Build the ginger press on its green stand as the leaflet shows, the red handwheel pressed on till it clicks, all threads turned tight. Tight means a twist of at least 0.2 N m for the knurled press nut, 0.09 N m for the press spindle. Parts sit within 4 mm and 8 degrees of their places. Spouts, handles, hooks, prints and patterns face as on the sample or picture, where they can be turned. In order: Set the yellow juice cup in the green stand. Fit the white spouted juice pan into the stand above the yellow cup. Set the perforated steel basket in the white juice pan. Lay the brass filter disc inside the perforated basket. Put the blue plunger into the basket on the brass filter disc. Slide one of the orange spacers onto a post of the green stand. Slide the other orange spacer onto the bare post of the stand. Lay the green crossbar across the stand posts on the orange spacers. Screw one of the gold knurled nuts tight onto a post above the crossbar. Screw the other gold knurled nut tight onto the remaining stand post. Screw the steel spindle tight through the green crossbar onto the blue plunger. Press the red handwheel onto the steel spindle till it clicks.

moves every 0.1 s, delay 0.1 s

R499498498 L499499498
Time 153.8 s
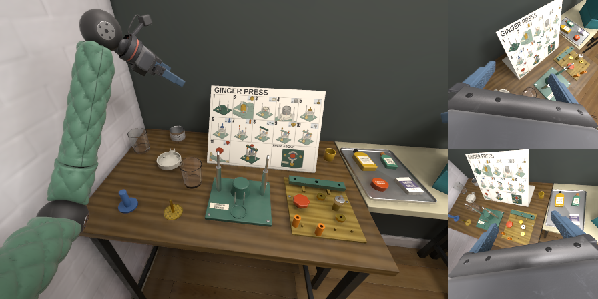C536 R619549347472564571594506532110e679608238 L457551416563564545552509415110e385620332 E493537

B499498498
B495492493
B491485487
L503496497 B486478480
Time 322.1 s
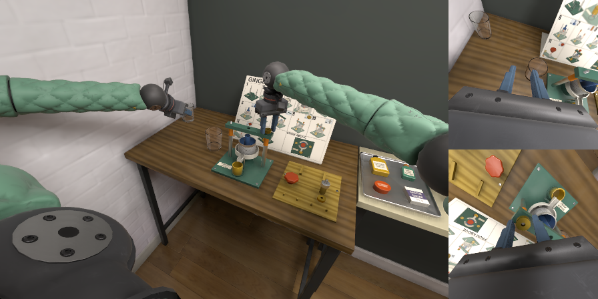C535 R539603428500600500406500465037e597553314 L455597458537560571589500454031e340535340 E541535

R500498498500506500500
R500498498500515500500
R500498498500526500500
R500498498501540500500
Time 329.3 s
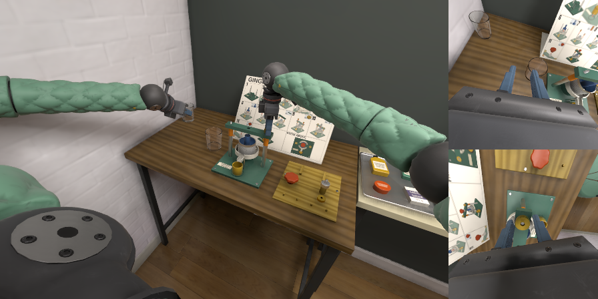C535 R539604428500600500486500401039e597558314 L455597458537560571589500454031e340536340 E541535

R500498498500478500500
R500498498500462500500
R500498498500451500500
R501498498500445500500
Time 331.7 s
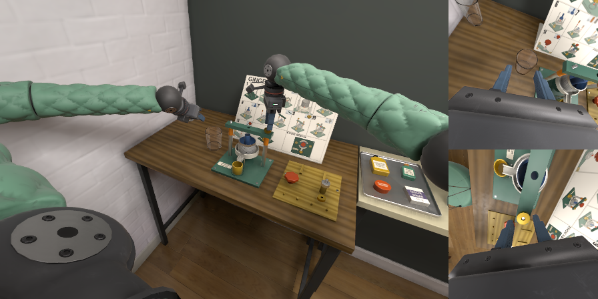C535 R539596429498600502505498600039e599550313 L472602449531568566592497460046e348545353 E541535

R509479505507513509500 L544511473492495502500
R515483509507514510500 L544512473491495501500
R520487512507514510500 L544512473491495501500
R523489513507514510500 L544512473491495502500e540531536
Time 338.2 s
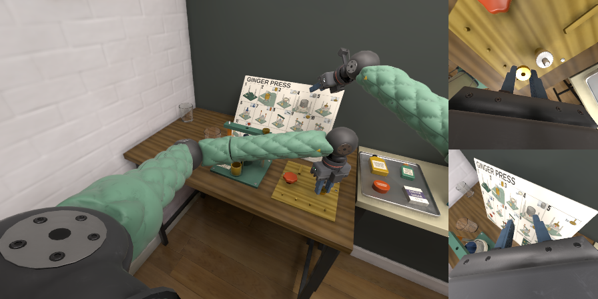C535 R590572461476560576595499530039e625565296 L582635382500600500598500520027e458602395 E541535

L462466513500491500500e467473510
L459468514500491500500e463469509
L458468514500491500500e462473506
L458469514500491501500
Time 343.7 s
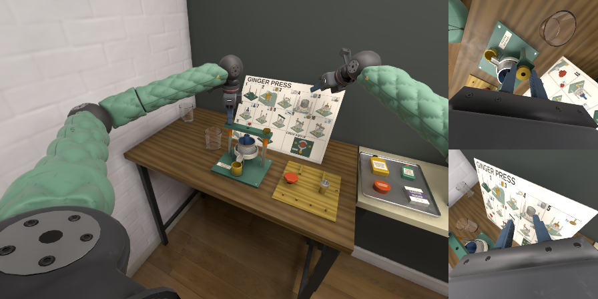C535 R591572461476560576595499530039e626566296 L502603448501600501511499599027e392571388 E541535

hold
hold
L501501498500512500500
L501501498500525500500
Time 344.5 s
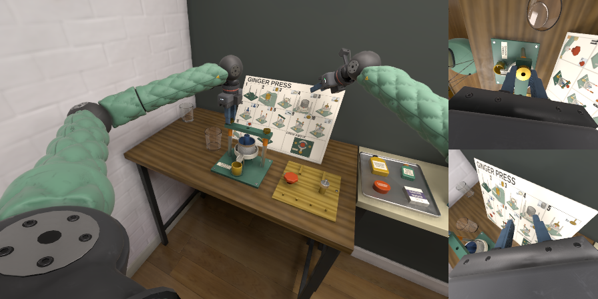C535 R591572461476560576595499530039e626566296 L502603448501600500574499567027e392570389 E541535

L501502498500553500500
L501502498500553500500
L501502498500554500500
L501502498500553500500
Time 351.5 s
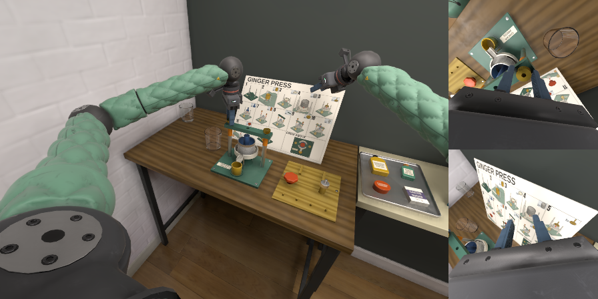C535 R591572461476560576595499530039e626566296 L502604448500600501480499598036e392573388 E541535

L500498498500515500500
L500498498500526500500
L500498498500540500500
L500498498500550500500
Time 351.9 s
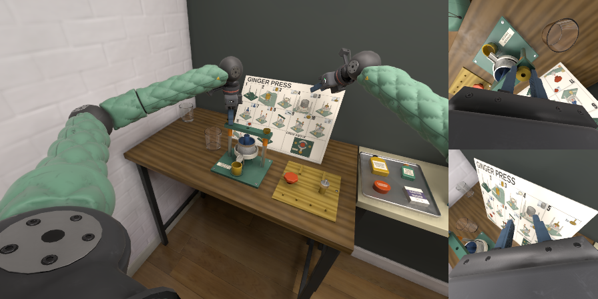C535 R591572461476560576595499530039e626566296 L502604448501600500510500600027e392573388 E541535

L500498498501554500493
L500498498501557500504
L500498498500555500500
L500498498500555500500
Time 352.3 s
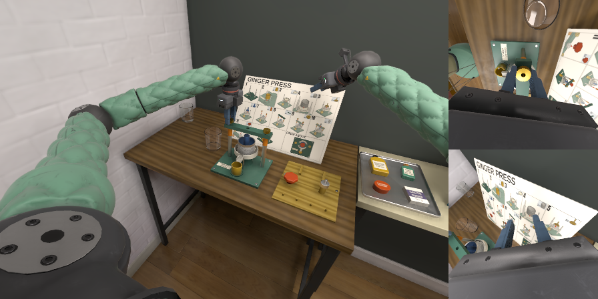C535 R591572461476560576595499530039e626566296 L502604448501600500579499561027e392572388 E541535

L501498498500556500500e508500504
L501498498500556500500
L501498498500556500500
L501498498500555500500
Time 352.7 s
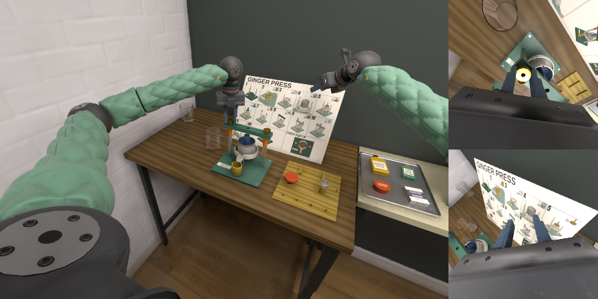C535 R591572461476560576595499530039e626566296 L502604448500600499599500483027e392571389 E541535

L501498498500555499500
L501498498500556499500
L501498498500556500500
L501498498500555500500e506499503
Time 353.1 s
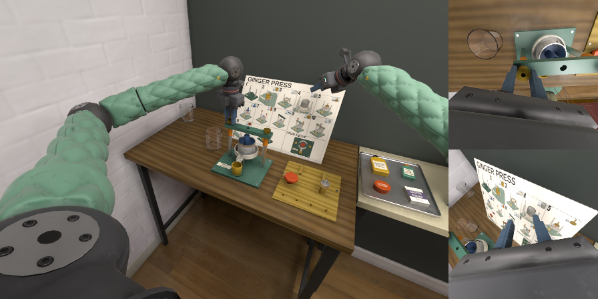C535 R591572461476560576595499530039e626566296 L502604448500600499554499416027e393571389 E541535

L501498498500555499500
L501498498500554499500
L501498498500554500500
L501498498500556500500
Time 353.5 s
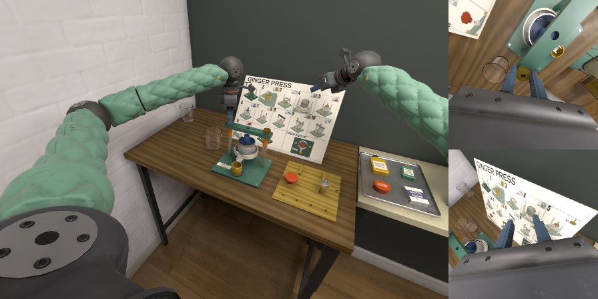C535 R591572461476560576595499530039e626566296 L502604448500600500475500403027e392569389 E541535

L501498498500556500500
L501498498500555500500
L501498497500556500500
L501498497500556500500
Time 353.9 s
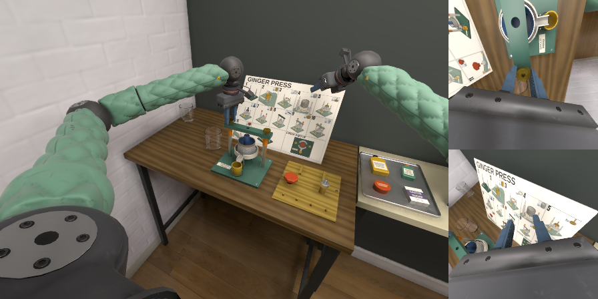C535 R591572461476560576595499530039e626566295 L502604448499600500412500453027e392569388 E541535

L501498497500556500500
L501498497500556500500e506500503
L501498497500555500500
L501498497500554500500
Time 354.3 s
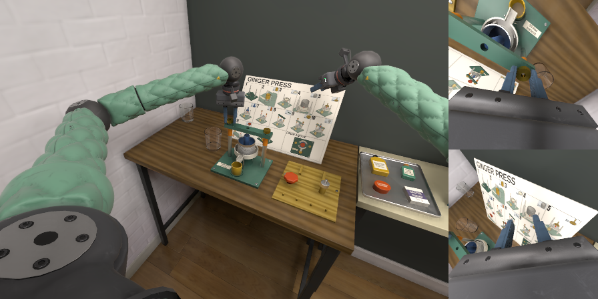C535 R591572461476560576595499530039e626566295 L502604448500600501406500534027e391568388 E541535

L500498497500545500500
L500498498500534500500
L500498498500518501500
hold
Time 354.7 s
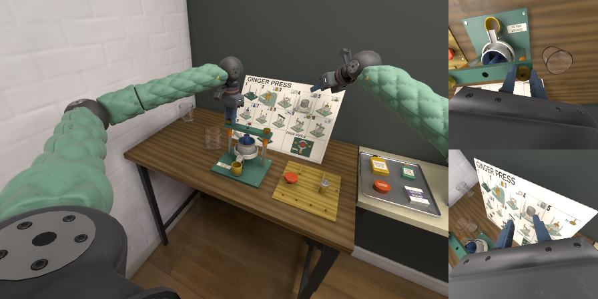C535 R591572461476560576595499530039e626566295 L502604448500600501442500581027e391568388 E541535

L500498498500501500500
hold
hold
L500498498500498500510
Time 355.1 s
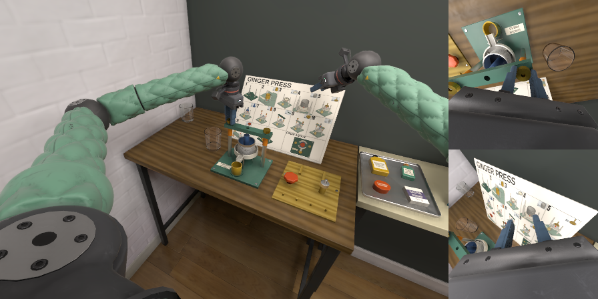C535 R591572461476560576595499530039e626566296 L502604448500600501444499583027e391568388 E541535

L500498498500494500509
L500498498500484500500
L500498498500473500500
L501498498500460500500
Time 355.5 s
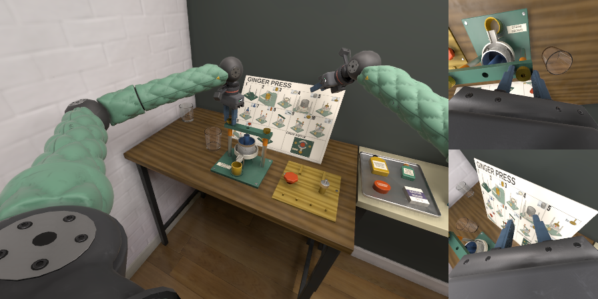C535 R591572461476560576595499530039e626566296 L502604448500600501427500568036e391568388 E541535

L501498498500450500500
L500498498500446500500e509503504
L499497499500445500500
L500497499500444500500
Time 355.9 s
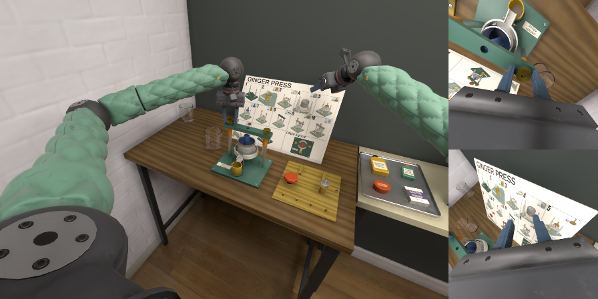C535 R591572461476560576595499530039e626566296 L502604448500600500400500495036e392569388 E541535

L500498498500445500500
L500498498500445500500
L500498498500446500500
L500498498500445500500e507503503
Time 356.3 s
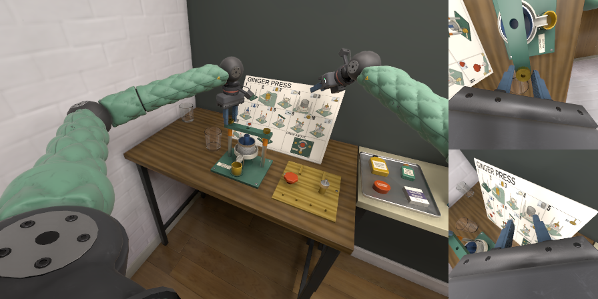C535 R591572461476560576595499530039e626566296 L502604448500600499436499424036e392570389 E541535

L500498498500445500500
L500497499500444500500
L500498498500444500500
L500498498500443500500
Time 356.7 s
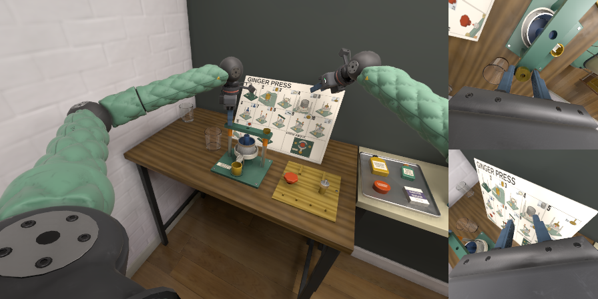C535 R591572461476560576595499530039e626566296 L502604448500600499512499401036e392570389 E541535

L500498498500444500500
L500498499500445501500
L500498499500444501500e507504503
L501498498501443500500
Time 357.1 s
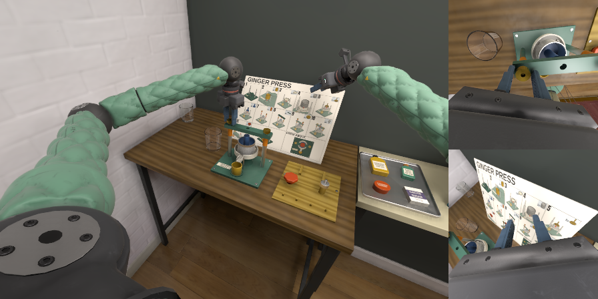C535 R591572461476560576595499530039e626566296 L502604448500600499582499443036e392571389 E541535

L500497498501445500500
L500498498500444500500
L500498499500444500500
L500498499500445500500e507503503
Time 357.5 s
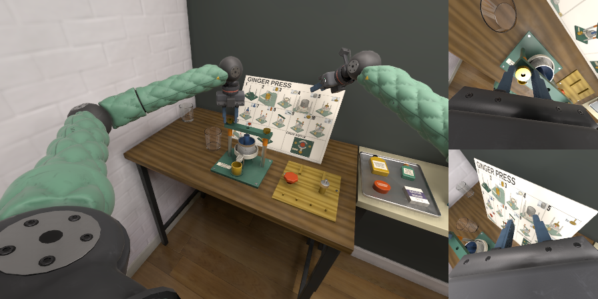C535 R591572461476560576595499530039e626566296 L502604448501600500598499521036e392572388 E541535

L500498498500444500500
L500497498500444500500
L501498498500444500500
L501498498500445500500
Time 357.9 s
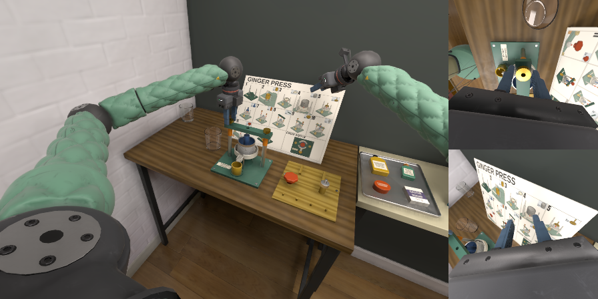C535 R591572461476560576595499530039e626566296 L502604448501600500550499586036e392572388 E541535

L500498498500446500500
L499498499500456500500
L500498499500467500500
L500498498500481500500
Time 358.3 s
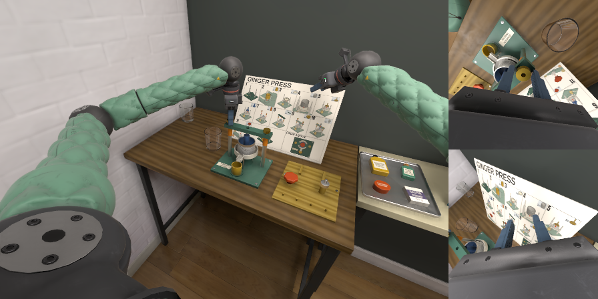C535 R591572461476560576595499530039e626566296 L502604448500600501486499599036e393573388 E541535

hold
hold
hold
L500498499500502500485
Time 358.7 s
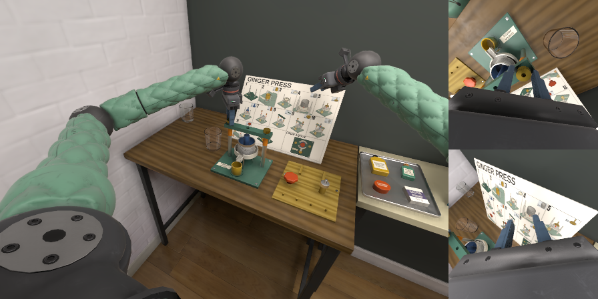C535 R591572461476560576595499530039e626566296 L502604448500600501480500598036e392573388 E541535

L500498499500506500500
L500498498500515500500
L500498498500526500500
L500498498500540500500e506499503
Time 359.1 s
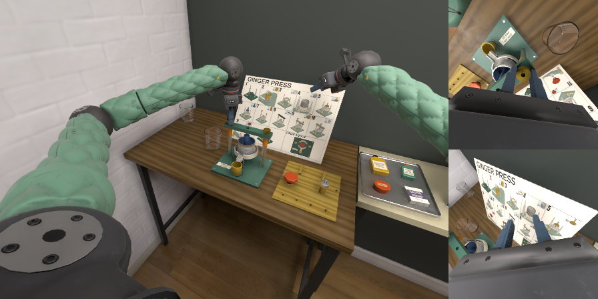C535 R591572461476560576595499530039e626566296 L502604448500600500502500600027e392573388 E541535

L500498498500550500493
L500498498500554500504
L501498498500555500500
L501498498500555500500
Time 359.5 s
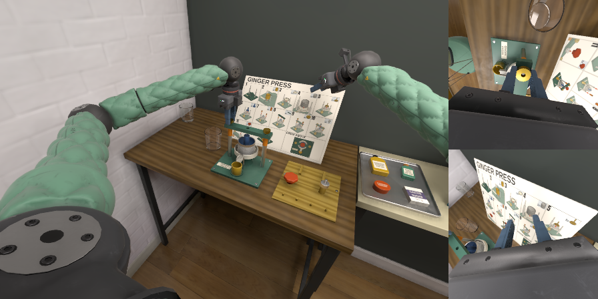C535 R591572461476560576595499530039e626566296 L502604448500600500572500569027e392572388 E541535

L501498498500555500500
L501498498500556500500
L501498498500556499500
L501498498500555499500
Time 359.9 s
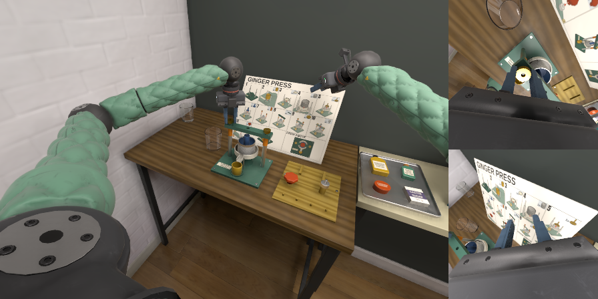C535 R591572461476560576595499530039e626566296 L502604448500600499600499493027e392572388 E541535

L501498498500554500500e506499503
L501498498500556499500
L501498498500555499500
L501498498500556500500
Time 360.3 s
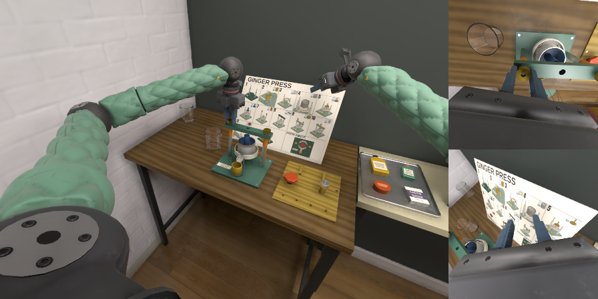C535 R591572461476560576595499530039e626566296 L502604448500600499563500422027e392570388 E541535

L501498498500556500500
L501498498500555499500
L501498498500556499500
L501498498500555500500
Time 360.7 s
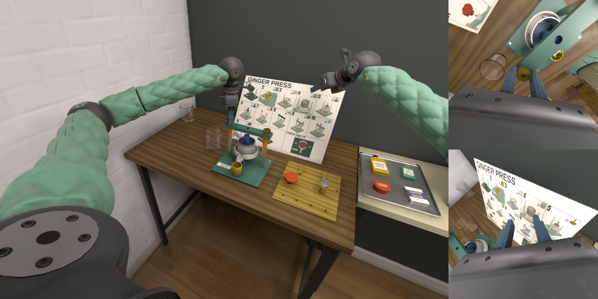C535 R591572461476560576595499530039e626566296 L502604448499600500484500401027e392570389 E541535

L501498498500554500500
L501498498500556500500
L501498498499556500500e506500503
L501498498499555500500
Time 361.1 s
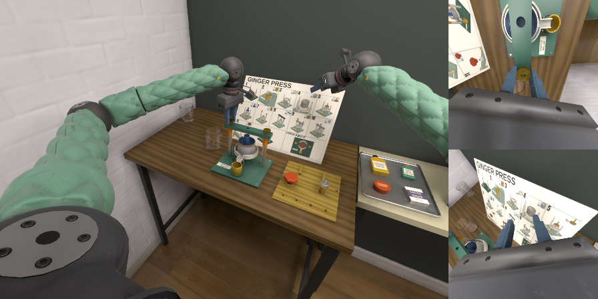C535 R591572461476560576595499530039e626566296 L502604448499600500417499444027e392569389 E541535

L501498498500556500500
L501498498500555500500
L501498498500555500500
L501498498500555500500
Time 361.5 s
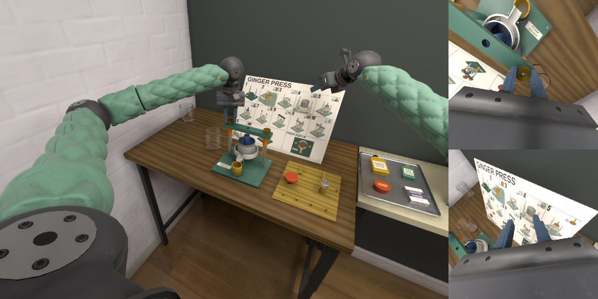C535 R591572461476560576595499530039e626566296 L502604448500600501403499523027e392569389 E541535

L501498498500555500500
L501498498500545500500
L500498498500534500500
L500498498500519500500
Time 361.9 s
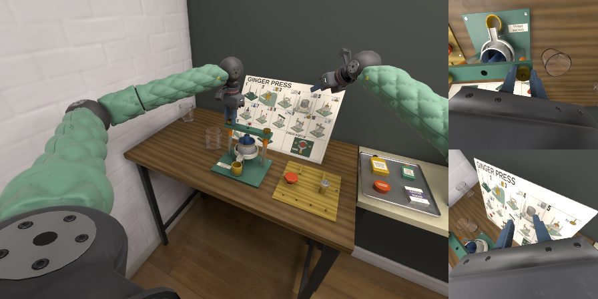C535 R591572461476560576595499530039e626566296 L502604448500600501439500579027e392569388 E541535

hold
hold
hold
L501498498500498500510
L501497498500495500500
